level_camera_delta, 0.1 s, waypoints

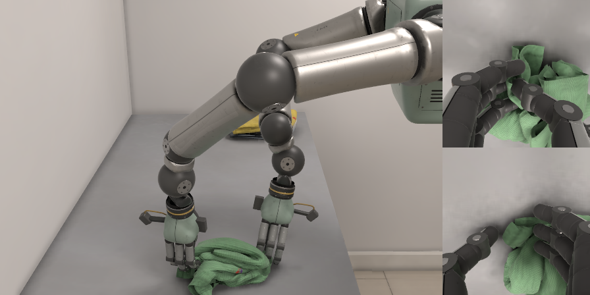R 92 741 1333, -21 98 -8, -11 -10 -99, 38, tips 0 -29 145, 23 27 147, 0 27 147, -23 27 146. L -96 707 1239, 4 96 26, 30 -26 92, 0, tips 0 3 142, 23 0 144, 0 -13 148, -23 0 144. Base. Camera 763, -1 33 94, 100 3 0

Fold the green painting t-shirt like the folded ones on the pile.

R499502501500500499495t500504499i500498500m500498500r500500500 L500501499t500491496i500501500m500514495r500500500 B500500500
